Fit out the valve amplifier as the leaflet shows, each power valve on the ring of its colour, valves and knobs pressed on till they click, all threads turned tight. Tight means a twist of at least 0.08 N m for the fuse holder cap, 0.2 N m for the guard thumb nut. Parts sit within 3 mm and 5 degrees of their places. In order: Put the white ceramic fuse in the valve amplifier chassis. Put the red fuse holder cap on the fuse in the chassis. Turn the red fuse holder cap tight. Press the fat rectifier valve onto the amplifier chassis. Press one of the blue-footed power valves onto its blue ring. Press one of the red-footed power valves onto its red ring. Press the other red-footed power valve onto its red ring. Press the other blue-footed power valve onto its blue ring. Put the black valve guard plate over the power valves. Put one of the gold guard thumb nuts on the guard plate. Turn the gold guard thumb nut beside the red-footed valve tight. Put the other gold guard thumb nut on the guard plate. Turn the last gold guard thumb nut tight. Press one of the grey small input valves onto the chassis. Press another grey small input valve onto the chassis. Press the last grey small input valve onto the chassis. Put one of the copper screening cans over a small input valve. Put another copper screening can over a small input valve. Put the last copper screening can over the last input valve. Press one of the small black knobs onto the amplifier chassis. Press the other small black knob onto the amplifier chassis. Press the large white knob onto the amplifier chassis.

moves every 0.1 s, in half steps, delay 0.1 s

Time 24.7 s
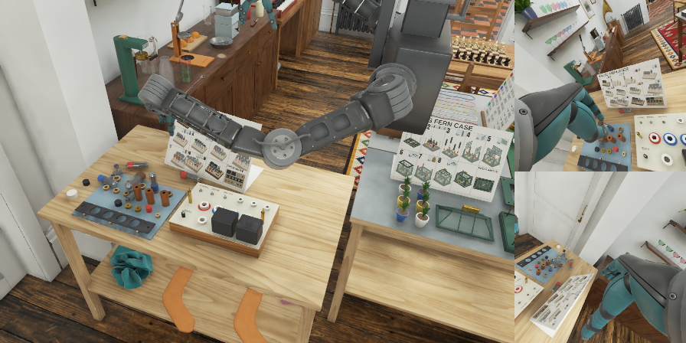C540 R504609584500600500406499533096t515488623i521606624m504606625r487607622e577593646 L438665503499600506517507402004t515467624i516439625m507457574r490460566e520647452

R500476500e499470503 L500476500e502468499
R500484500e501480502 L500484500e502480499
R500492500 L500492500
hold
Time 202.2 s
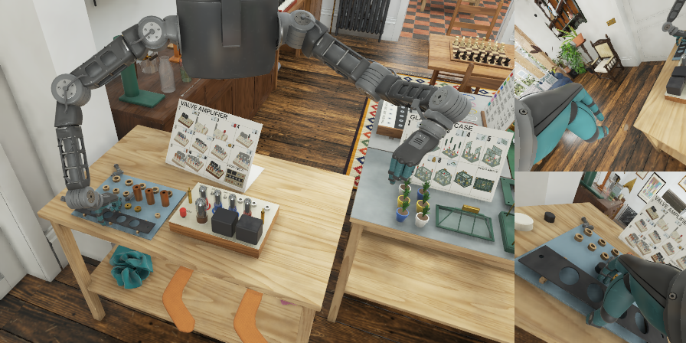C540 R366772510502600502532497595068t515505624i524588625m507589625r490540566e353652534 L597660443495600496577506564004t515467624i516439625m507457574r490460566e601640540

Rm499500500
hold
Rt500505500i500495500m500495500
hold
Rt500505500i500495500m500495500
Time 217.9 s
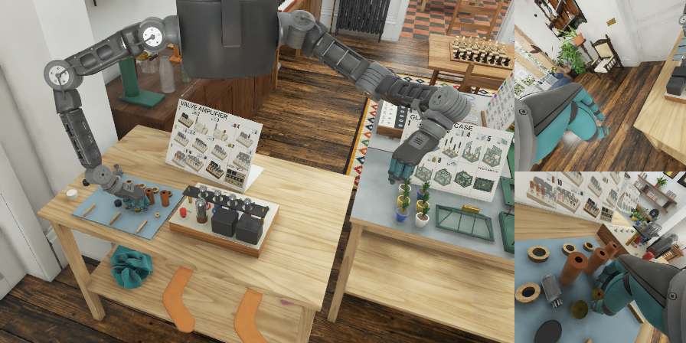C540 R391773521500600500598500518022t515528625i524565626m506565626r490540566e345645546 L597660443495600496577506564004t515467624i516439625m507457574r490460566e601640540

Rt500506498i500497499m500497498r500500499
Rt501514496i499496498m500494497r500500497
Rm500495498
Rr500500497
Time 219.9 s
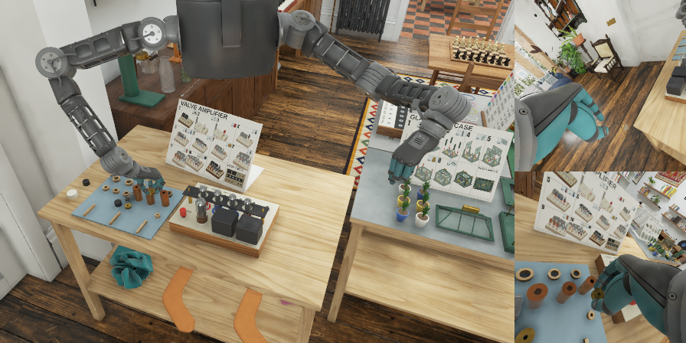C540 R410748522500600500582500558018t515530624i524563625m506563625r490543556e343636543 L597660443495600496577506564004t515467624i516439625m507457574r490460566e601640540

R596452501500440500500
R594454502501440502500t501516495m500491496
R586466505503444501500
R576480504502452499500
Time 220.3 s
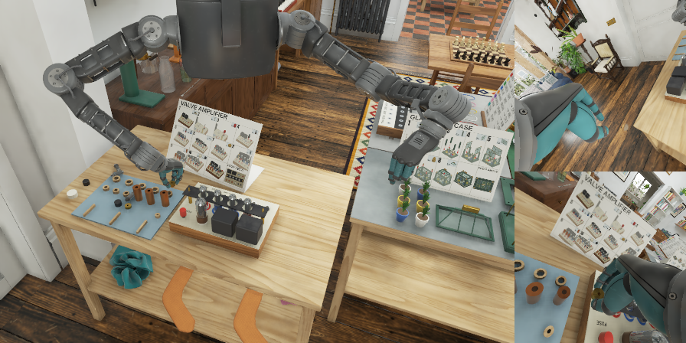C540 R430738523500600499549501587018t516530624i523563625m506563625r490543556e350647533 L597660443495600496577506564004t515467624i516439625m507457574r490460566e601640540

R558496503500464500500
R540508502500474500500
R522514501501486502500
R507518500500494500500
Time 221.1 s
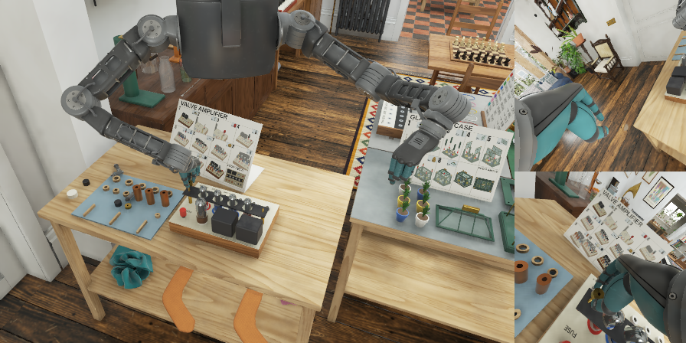C540 R444739524500600499520501598018t516530624i523563625m506563625r490543556e363658523 L597660443495600496577506564004t515467624i516439625m507457574r490460566e601640540

R498504497t500517495m500492497
R497508495
R497508495
R498508497
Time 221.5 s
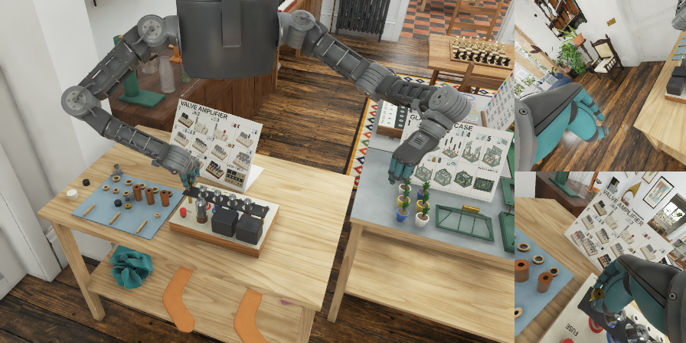C540 R443740523500600499521501598018t515530624i523563625m506564625r490543556e363658523 L597660443495600496577506564004t515467624i516439625m507457574r490460566e601640540

R499508498
R500510500
R500510500
R500510500501500502500
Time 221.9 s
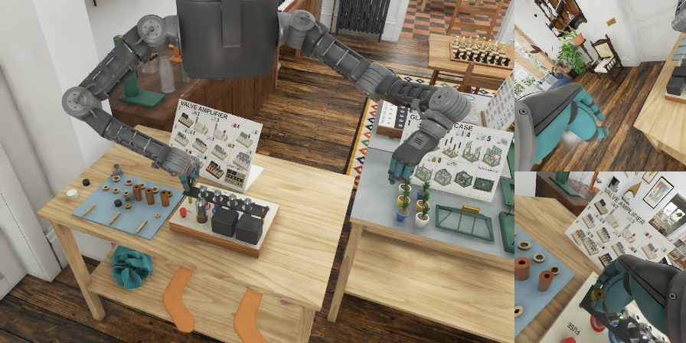C540 R443741522500600499520500598018t515530624i523563625m506564625r490543556e364659523 L597660443495600496577506564004t515467624i516439625m507457574r490460566e601640540

R500498500500500500500
hold
hold
R500500500
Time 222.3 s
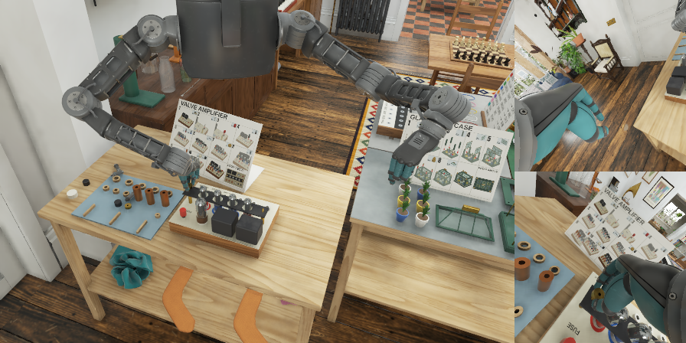C540 R443741522500600499520500598018t515530624i523563625m506564625r490543556e364659523 L597660443495600496577506564004t515467624i516439625m507457574r490460566e601640540

hold
hold
R500498500501500502500
R500496500
hold
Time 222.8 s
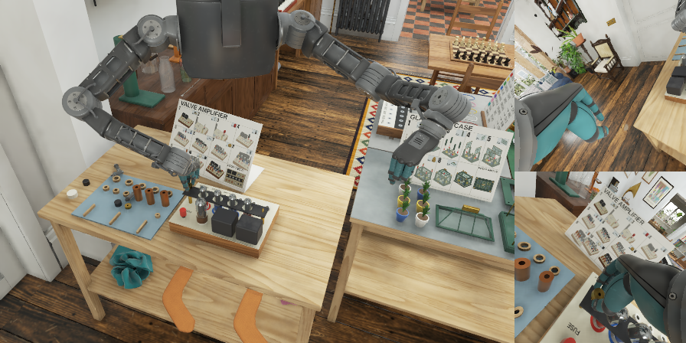C540 R443741522500600500520500598018t515530624i523563625m506564625r490543556e364659523 L597660443495600496577506564004t515467624i516439625m507457574r490460566e601640540

R497496499
R498500501
R498506501
R500508500
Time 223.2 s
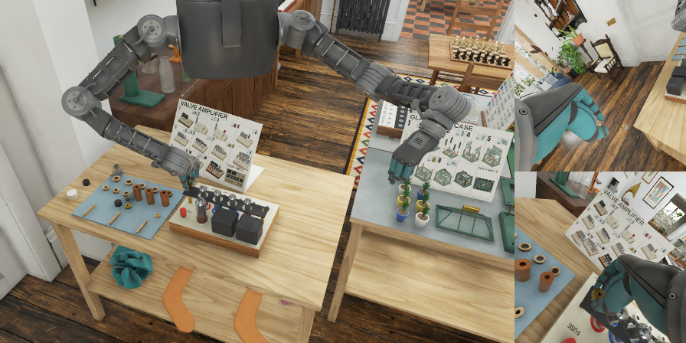C540 R443741522500600500520500598018t515530624i523563625m506564625r490543556e364659523 L597660443495600496577506564004t515467624i516439625m507457574r490460566e601640540

R500506500
R500504500
R500504500
R500506500
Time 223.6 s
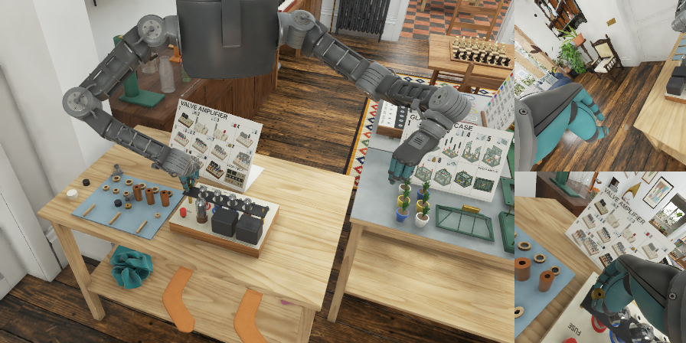C540 R443742523500600500520500598018t515530624i523563625m506564625r490543556e364659523 L597660443495600496577506564004t515467624i516439625m507457574r490460566e601640540

R500508500
R500508500
R500508500
R499508498
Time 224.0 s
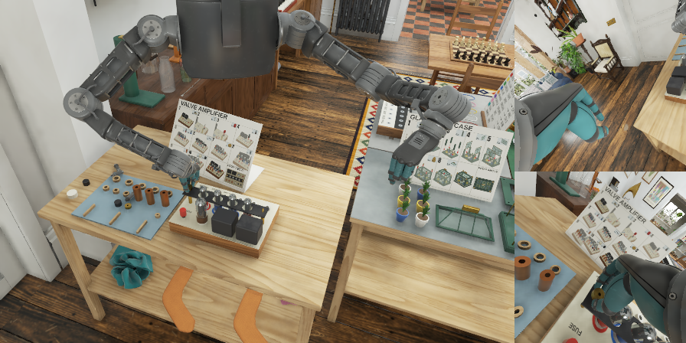C540 R443744523500600500520500598018t515530624i523563626m506564625r490543556e365660523 L597660443495600496577506564004t515467624i516439625m507457574r490460566e601640540

R500500500
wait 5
Rt501514496
R499500498t500506499i500496499m500496499
Rt500499500i500501500m500501500
Rt500498500i500503500m500503500
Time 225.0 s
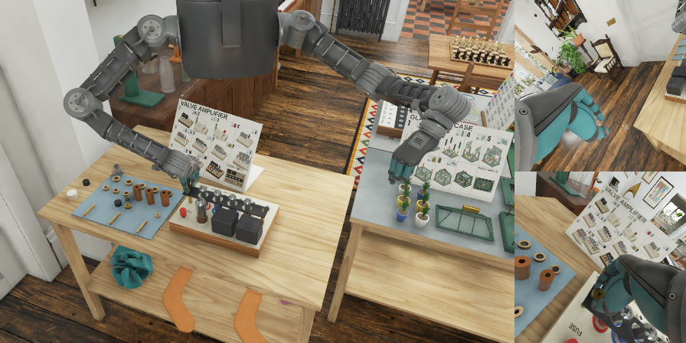C540 R443744523500600500520500598019t515529624i524563626m506564626r490543556e365660524 L597660443495600496577506564004t515467624i516439625m507457574r490460566e601640540

Rt500496500i499505500m500504500
Rt500490500i500511500m500510500r500499503
Rt500492500i500509500r500498506
Ri500505500m500505500r500497507
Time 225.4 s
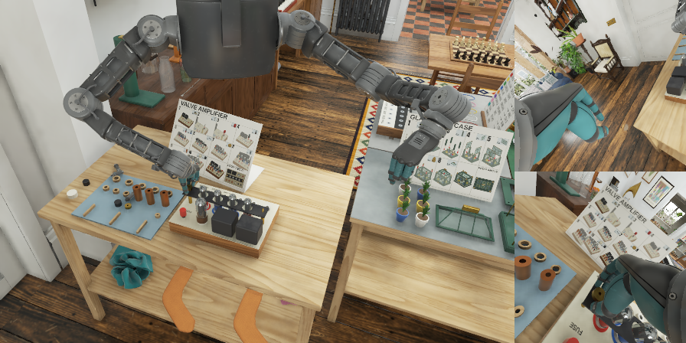C540 R443744522500600500521500598035t515522624i523572626m506572626r490542558e365660524 L597660443495600496577506564004t515467624i516439625m507457574r490460566e601640540

Rr500499505
Rm500499500r500500504
hold
R503500510r500500502
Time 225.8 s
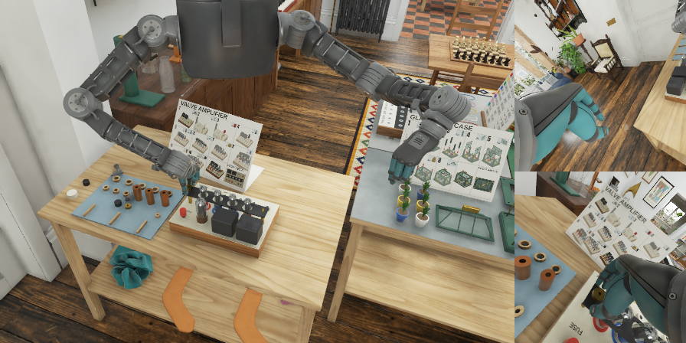C540 R443744522500600500520500598040t514519624i523575626m506575626r490541565e365660524 L597660443495600496577506564004t515467624i516439625m507457574r490460566e601640540

R507502524
R500502528
R492500521
R486500520t501503500
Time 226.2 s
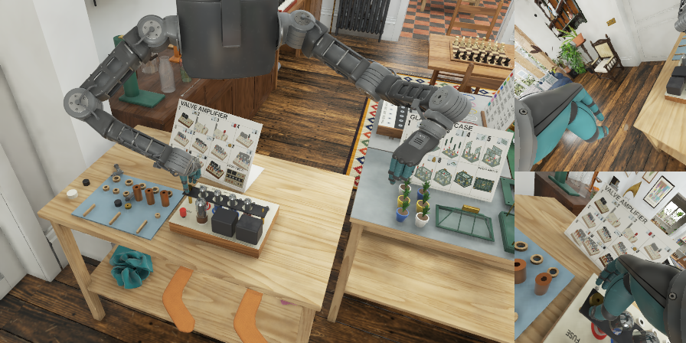C540 R443744526500600500521501598044t514516625i523575626m506574626r490541566e364660524 L597660443495600496577506564004t515467624i516439625m507457574r490460566e601640540

R489502525t502505500
R498502529t502507500
R507502528t501510499
R518500522t499511499
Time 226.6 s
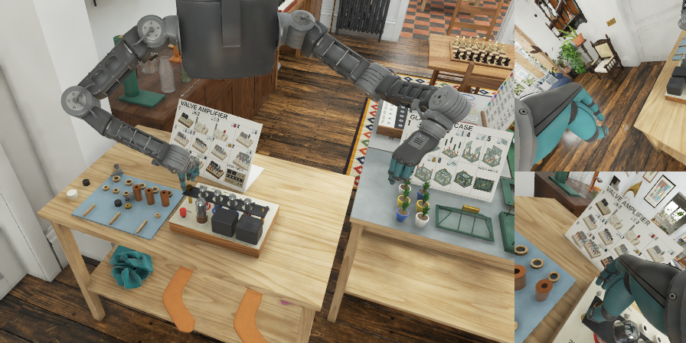C540 R441744530499600499521501598047t518512625i523575626m506574626r490541566e362659526 L597660443495600496577506564004t515467624i516439625m507457574r490460566e601640540

R527500514t497512499
R532500502t494510499
R534500494t490509499
R529500483t488504499
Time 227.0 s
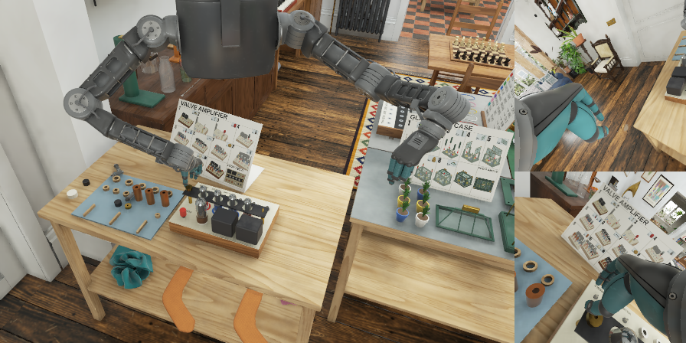C540 R444744533499600500521500598034t525526624i523575626m506574626r490541566e364661526 L597660443495600497577506564004t515467624i516439625m507457574r490460566e601640540

R516500472t487497500
R501500469t491492500
R491502473t494489501
R483502480t499487502
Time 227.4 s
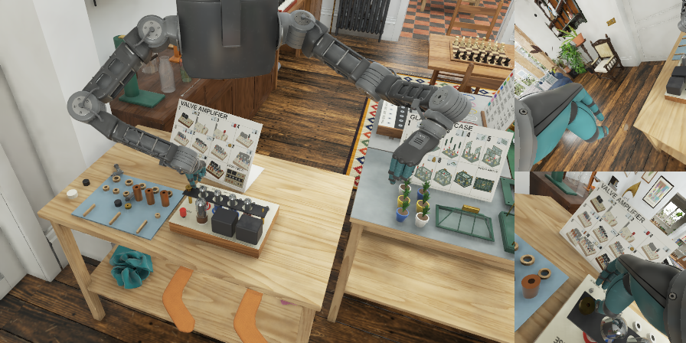C540 R447744528500600500521500598030t509529622i523575626m506574626r490541566e366663524 L597660443495600497577506564004t515467624i516439625m507457574r490460566e601640540

R476502486t502489502
R474500499t505493501
R477500509t507497501
R485500518t506500500
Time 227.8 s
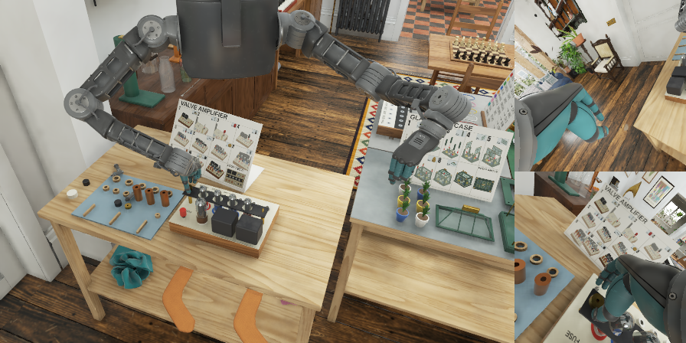C540 R443744526500600500520500598045t509514624i523575626m506574626r490541566e364661525 L597660443495600496577506564004t515467624i516439625m507457574r490460566e601640540

R491500524t506503500
R501500525t504505500
R508500525t503509500
R517500520t500511499
